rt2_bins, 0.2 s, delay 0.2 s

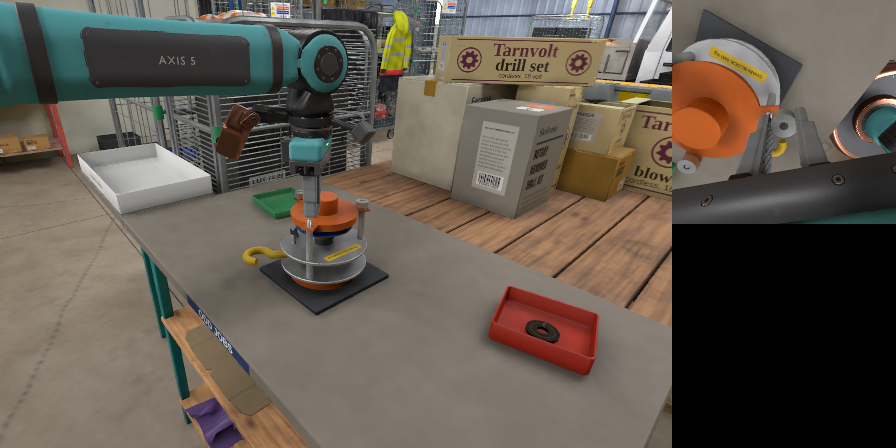R 636 -53 197, 0 0 -100, -76 -65 0, 22. Base. Camera 260 -521 454, 61 66 -43, 74 -67 2

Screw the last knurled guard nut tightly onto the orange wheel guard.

0 129 130 122 128 128 157 255 128 128 128
